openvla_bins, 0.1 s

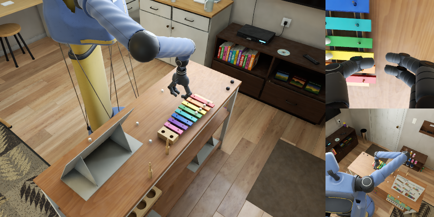R 108 -79 1580, 0 73 69, -79 -42 44, 22, tips 0 -23 159, 15 21 160, -15 21 160. Base. Camera 1131, 1 -72 -70

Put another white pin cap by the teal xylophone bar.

117 119 139 128 128 128 38 128 128 128 128 128 128 128 128 128 128 128 128
